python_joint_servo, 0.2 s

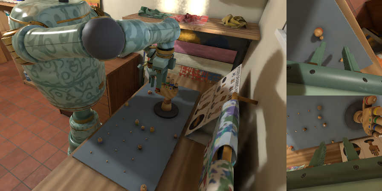R joints 107 21 -103 93 -107 98 -123, 456 -66 265, 1 1 -100, 29 96 1, 42. L joints 49 53 -68 113 95 -106 112, 377 252 64, 0 0 -100, -38 92 1, 41. Torso joints 462. Base. Camera 482 -671 617, -14 81 -58, 98 19 4
right.servo_j([1.871, 0.366, -1.795, 1.629, -1.863, 1.707, -2.144])
right.gripper.move(0.042)
left.servo_j([0.852, 0.924, -1.180, 1.981, 1.661, -1.851, 1.956])
left.gripper.move(0.041)
torso.move(0.462)
base.move(0.000, 0.000, 0.000)

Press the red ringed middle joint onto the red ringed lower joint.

right.servo_j([1.873, 0.522, -1.841, 1.768, -1.880, 1.669, -2.149])
left.servo_j([0.854, 0.924, -1.180, 1.982, 1.663, -1.853, 1.958])
torso.move(0.460)
